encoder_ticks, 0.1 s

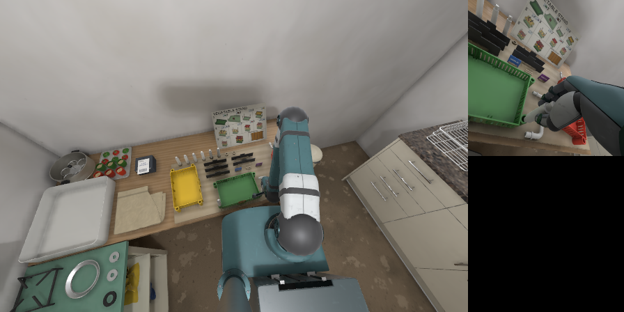R joints 9 75 136 -68 0, 359 -34 147, -1 0 -100, 99 -16 -1, 14, tips 15 31 124, 24 60 125, 6 61 125. Torso joints 962. Base. Head -4 58. Camera 9 169 1080, 53 -3 -84, -6 -100 0
2155,2899,3596,1280,2046,14,15,31,124,24,60,125,6,61,125,962,0,0,2048,2007,2704

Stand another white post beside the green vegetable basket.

2149,2916,3578,1281,2050,0,16,45,119,23,54,123,6,55,123,962,0,0,2048,2007,2704
